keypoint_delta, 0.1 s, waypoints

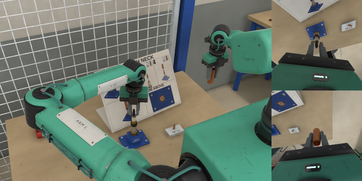R 354 702 1003, 1 100 0, 91 -1 42, 26. L -5 754 815, 0 100 0, 100 0 -7, 19. Base. Camera 938, 0 62 79, 100 0 0

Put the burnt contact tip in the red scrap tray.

R501500500522500512476500490 L500500500482499504517499497 B501501499
